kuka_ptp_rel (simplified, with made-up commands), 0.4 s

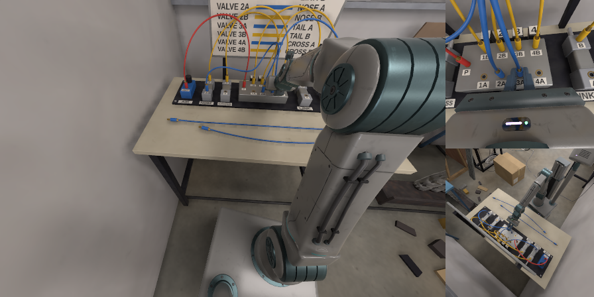R joints -15 15 -9 104 15 14 -14, 676 91 71, 73 12 -67, 16 -99 -1, 13. Torso joints 250. Base. Camera -4 168 453, 59 14 -79, 24 -97 0

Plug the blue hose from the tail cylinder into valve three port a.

PTP_REL {A1 -0.99, A2 0.12, A3 -1.01, A4 -0.12, A5 -0.65, A6 0.28, A7 1.20}
GRIP(28.0)
